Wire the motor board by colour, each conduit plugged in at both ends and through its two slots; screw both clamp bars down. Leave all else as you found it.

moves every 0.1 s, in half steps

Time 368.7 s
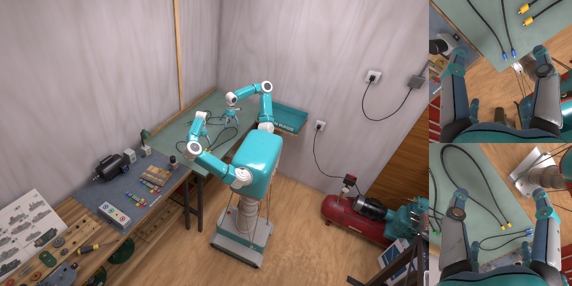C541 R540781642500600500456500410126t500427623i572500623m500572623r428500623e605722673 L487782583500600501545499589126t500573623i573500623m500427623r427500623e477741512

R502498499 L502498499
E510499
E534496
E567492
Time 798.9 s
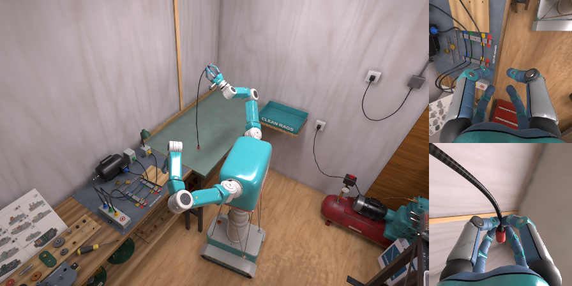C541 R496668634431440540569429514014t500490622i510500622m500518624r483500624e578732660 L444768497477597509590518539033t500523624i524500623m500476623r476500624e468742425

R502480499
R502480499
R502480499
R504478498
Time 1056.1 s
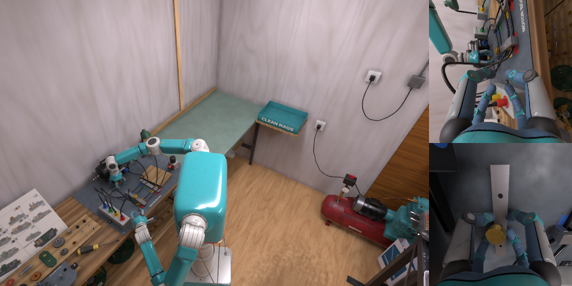C541 R347838527500600500520500402029t500479622i521500622m500521622r479500622e414766549 L398820459462534586580559513027t500520623i520500623m500480623r480500623e458819354

hold
hold
R502482499
R503466498
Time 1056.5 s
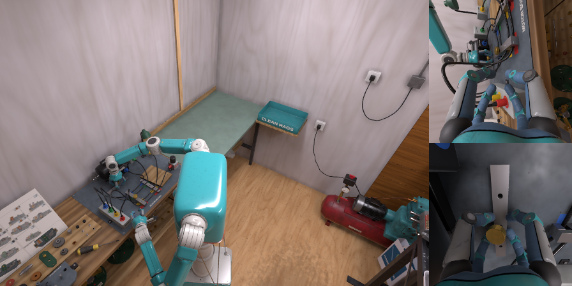C541 R347836527500600500520500402029t500479622i521500622m500521622r479500622e414765549 L397820459462534586580559513027t500520623i520500623m500480623r480500623e458819354

R511454498
R520446494
R530442494
R540444494
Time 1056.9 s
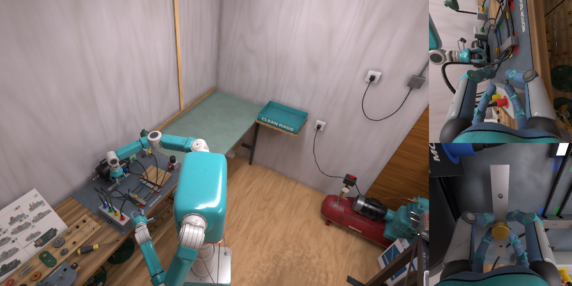C541 R352826526500600500520500402029t500479622i521500622m500521622r479500622e415759557 L398820459462533586580559513027t500520623i520500623m500480623r480500623e458819354

R556456503500498500500
R566470511500490500500e528474561
R561484514500470500500
R551490511500448500500
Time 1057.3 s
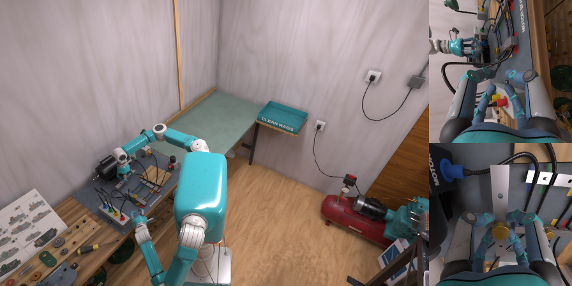C541 R363820528499600501530501405029t500479622i521500622m500521622r479500622e421754569 L398820459462534586580559512027t500520623i520500623m500480623r480500623e458820354

R546494510499436498500
R544494511499432498500
R545496508500432500500
R544496504500432500500e519490524
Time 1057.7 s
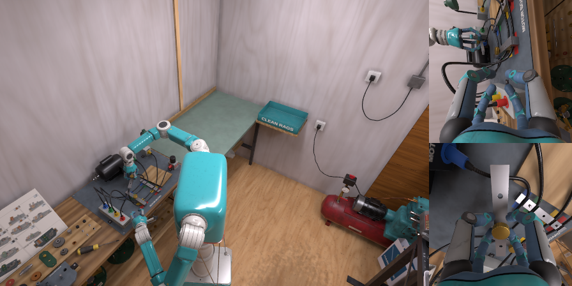C541 R374820530500600500577500436029t500479622i521500622m500521622r479500622e427753577 L398820459462533586580559513027t500520623i520500623m500480623r480500623e458820354

R542498500500432500500e516490520
R542500498500432500500e519496521
R545502498500430500500e519496521
R545500498500432500500
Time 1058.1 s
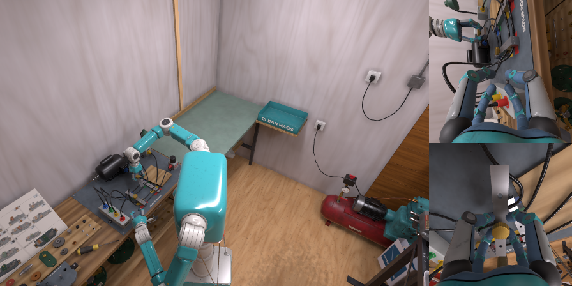C541 R384821530500600500599500484029t500479622i521500622m500521622r479500622e431751581 L398820459462534586580559512027t500520623i520500623m500480623r480500623e458819354

R547502497500434500500
R547500494500440500500
R559510491500462500500
R567516485500484500500
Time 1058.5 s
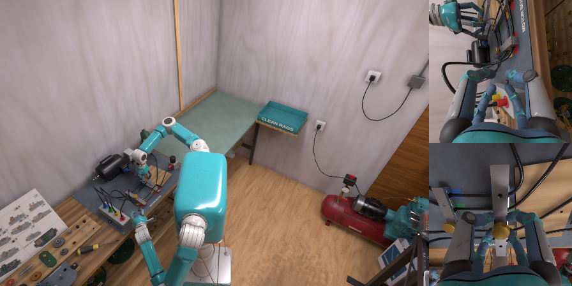C541 R395823528500600500598500520029t500479622i521500622m500521622r479500622e435751585 L398820459462533586580559513027t500520623i520500623m500480623r480500623e458819355

R550522485
R526526489i478499488m501480490r520499490
R511518495i478499488m501480490r520499490
R503506498i478499488m501480490r520499490
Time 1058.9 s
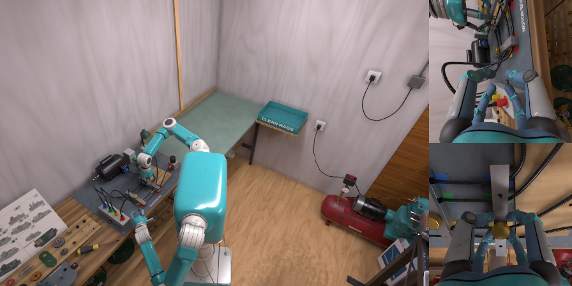C541 R400828526500600500598500520029t500479622i521500622m500521622r479500622e436754586 L398820459462534586580559513027t500520623i520500623m500480623r480500623e458819355

R502498499i478499488m501480490r520499490
Ri478499488m501480490r520499490
Ri478499488m502480490r520499490
Ri478499488m502480490r520499490
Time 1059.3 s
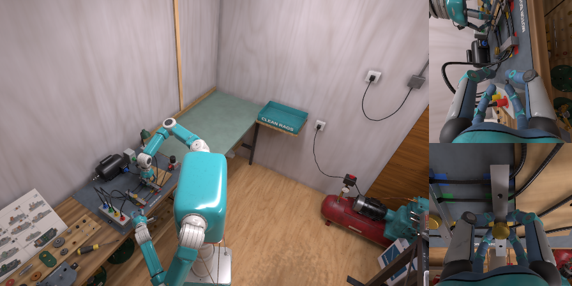C541 R400828526500600500598500520029t500479622i521500622m500521622r479500622e436754586 L398820459462534586580559513027t500520623i520500623m500480623r480500623e458819355

Ri478499488m502480490r520499490
R502500499i478499488m502480490r520499490
R503506501498500501500i478499488m502480490r520499490
R503508501i478499488m502480490r520499490
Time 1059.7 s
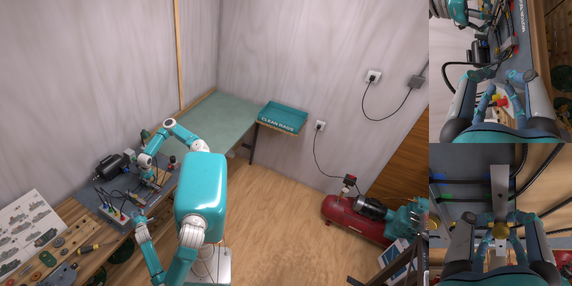C541 R401829526500600499598500520029t500479622i521500622m500521622r479500622e436754586 L398820459462534586580559513027t500520623i520500623m500480623r480500623e458819355

R501506502498500501500i478499488m502480490r520499490
R500506500i478499488m502480490r520499490
R503508501498502501500i478499488m502480490r520499490
R503508501i477499488m502480490r520499490
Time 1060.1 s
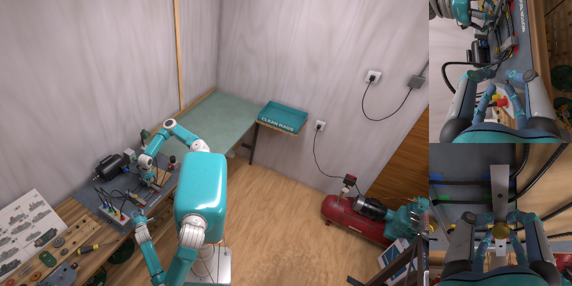C541 R401831526499600498598501519029t500479622i521500622m500521622r479500622e437756587 L398820459462534586580559513027t500520623i520500623m500480623r480500623e458819355

R503506501i477499488m502480490r520499490
R502506499i477499488m502480490r520499490
R500508500i478499488m502480490r520499490
R500508500i478499488m502480490r520499490
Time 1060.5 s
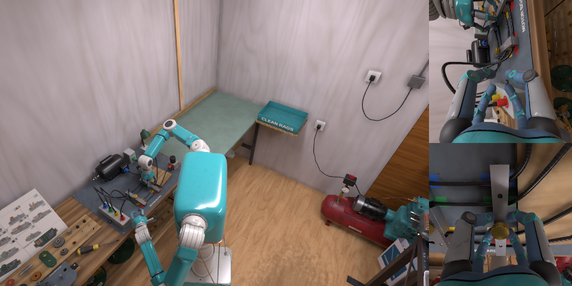C541 R401833526499600498598501520029t500479622i521500622m500521622r479500622e436757587 L398820459462534586580559513027t500520623i520500623m500480623r480500623e458819355

R503508501i478499488m502480490r520499490
Ri478499488m502480490r520499490
R500496500i478499488m502480490r520499490
Ri478499488m502480490r520499490
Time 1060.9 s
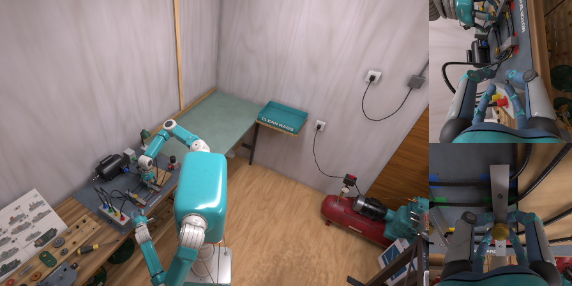C541 R400833526499600498598501520029t500479622i520500622m500521622r479500622e436757586 L398820459462534586580559513027t500520623i520500623m500480623r480500623e458819355

R502498499i478499488m502480490r520499490
Ri478499488m502480490r520499490
Ri478499488m502480490r520499490
Ri478499488m502480490r520499490
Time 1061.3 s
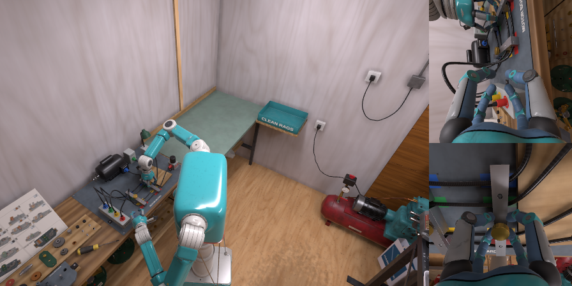C541 R401834526499600498598501520029t500479622i520500622m500521622r479500622e436757586 L398820459462534586580559513027t500520623i520500623m500480623r480500623e458819355

Rt500511495i483499492m502485493r516499493
R503498501t500504499i494500498m501495498r506500498
Rt500499500i501500500m500501500r499500500
Rt500498500i501500500m500502500r498500500
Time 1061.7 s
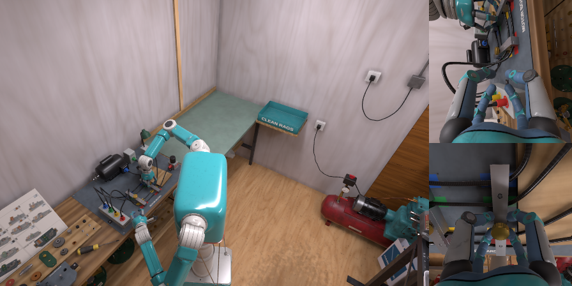C541 R401833526499600498598501520032t500477623i522500622m500523622r477500623e436757586 L398820459462533586580559513027t500520623i520500623m500480623r480500623e458819355

Ri501500500
hold
R500496500500498500500
R500480500502488499500
